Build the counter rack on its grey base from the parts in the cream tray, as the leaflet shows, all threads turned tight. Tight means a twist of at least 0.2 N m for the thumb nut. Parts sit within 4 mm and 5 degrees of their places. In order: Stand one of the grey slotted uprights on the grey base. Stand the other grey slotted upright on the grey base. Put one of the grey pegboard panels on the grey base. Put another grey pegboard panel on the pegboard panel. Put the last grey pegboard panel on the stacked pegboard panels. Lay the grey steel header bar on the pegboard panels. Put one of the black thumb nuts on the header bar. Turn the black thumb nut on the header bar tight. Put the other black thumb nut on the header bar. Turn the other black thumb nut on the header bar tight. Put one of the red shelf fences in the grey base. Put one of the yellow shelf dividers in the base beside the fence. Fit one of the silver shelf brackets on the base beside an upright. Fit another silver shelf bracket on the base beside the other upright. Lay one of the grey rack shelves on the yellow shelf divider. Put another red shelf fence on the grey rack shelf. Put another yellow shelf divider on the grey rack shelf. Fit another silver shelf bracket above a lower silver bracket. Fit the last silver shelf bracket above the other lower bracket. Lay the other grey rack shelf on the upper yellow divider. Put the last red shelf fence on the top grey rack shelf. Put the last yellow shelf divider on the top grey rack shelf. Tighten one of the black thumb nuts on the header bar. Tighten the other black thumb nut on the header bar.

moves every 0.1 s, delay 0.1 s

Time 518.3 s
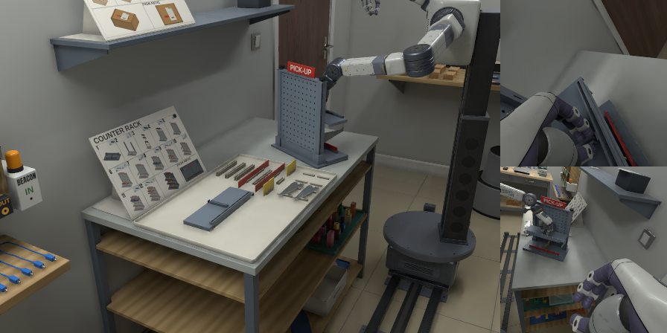C524 R658569898512591461412491454013t515533624i524561625m507561625r490540566l478539559e745564934 L571652746497600500555502417005t514462624i521441625m507441625r490457556l480462554e647587676

L496506498
hold
hold
L500499500
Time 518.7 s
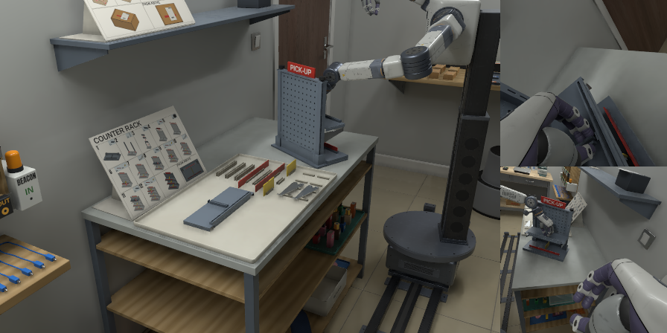C524 R658569898512591461412491454013t515533624i524561625m507561625r490540566l478539559e745564934 L569655746497600500555502416005t514462624i521441625m507441625r490457556l480462554e646589677

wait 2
L500499499
L499500498
L498501498499500500500
L498501498
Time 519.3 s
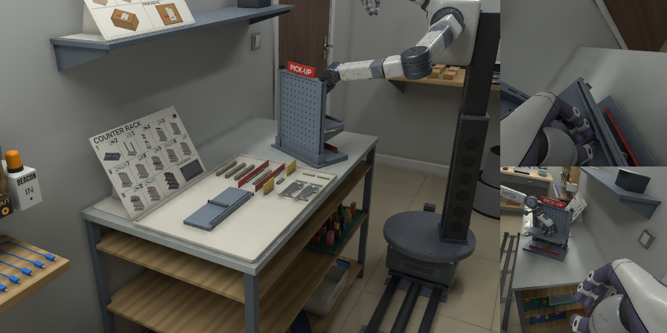C524 R658569898512591461412491454013t515533624i524561625m507561625r490540566l478539559e745564934 L569655745497600500555501416005t514462624i521441625m507441625r490457556l480462554e646589677

L498501498
L498503498
L498504499
L499505499
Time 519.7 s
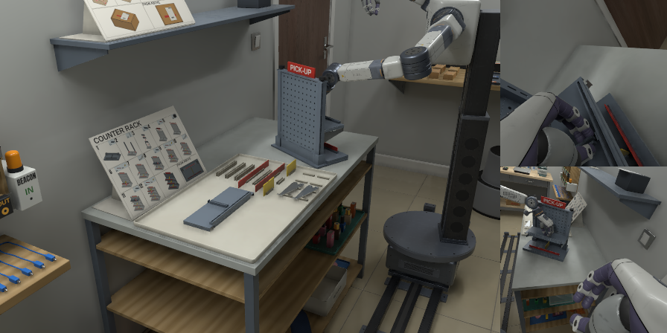C524 R658569898512591461412491454013t515533624i524561625m507561625r490540566l478539559e745564934 L568656745497600499555501416005t514462624i521441625m507441625r490457556l480462554e646589678

L500504499
L500504500
L500504500
L501505500499501501500
